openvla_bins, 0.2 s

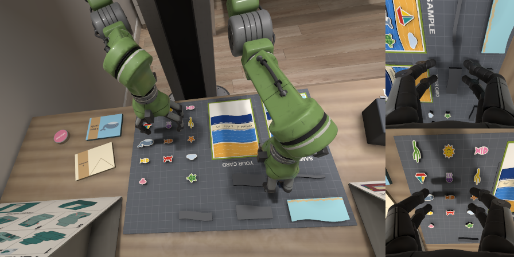R -89 -12 628, 15 46 88, 99 -10 -11, 78, tips 18 -47 146, 18 47 147, -18 47 147, -18 -47 147. L 206 112 549, 14 45 88, 3 89 -46, 53, tips 19 34 146, 18 -35 147, -18 -34 147, -18 35 147. Base. Camera 1415, -15 -46 -88

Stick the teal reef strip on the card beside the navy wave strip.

128 128 128 128 128 128 159 128 128 128 128 128 128 128 128 128 128 128 128 148 151 113 128 128 128 107 128 128 128 128 128 128 128 128 128 128 128 128 128 128 128
